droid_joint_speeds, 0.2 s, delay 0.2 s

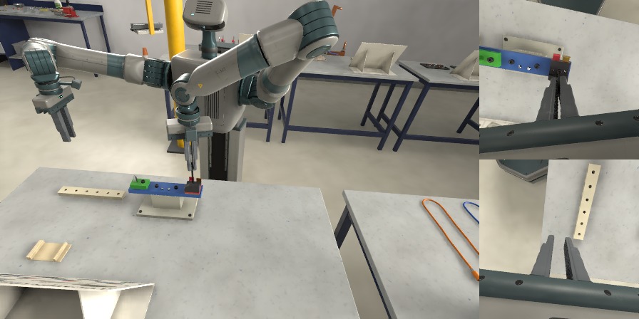R joints 115 71 -99 125 -75 98 -50, 451 -382 208, 0 0 -100, 97 26 0, 21. L joints 136 23 -125 127 120 -58 115, 439 96 201, 0 0 -100, -55 83 0, 5. Torso joints 681. Base. Camera 1036 412 724, -78 -20 -59, -30 95 6

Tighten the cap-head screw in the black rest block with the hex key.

[0.00, 0.00, 0.00, 0.00, 0.00, 0.00, 0.00, 0.84, 0.01, -0.02, -0.02, 0.04, -0.06, 0.06, 0.15, 1.00, 0.000, 0.000, 0.000, 0.00]
